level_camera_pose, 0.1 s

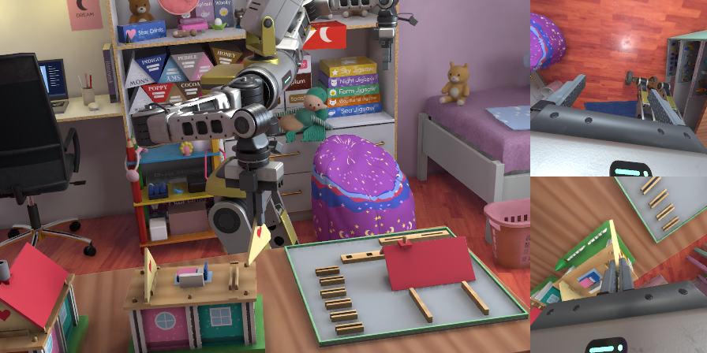R -51 567 1211, -1 100 -4, 94 -1 -33, 5. L 383 457 2157, 0 100 0, -24 0 -97, 110. Base. Camera 1608, -2 36 93, 100 6 0
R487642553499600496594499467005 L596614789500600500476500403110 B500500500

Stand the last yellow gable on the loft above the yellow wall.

R482640547499600495598500482000
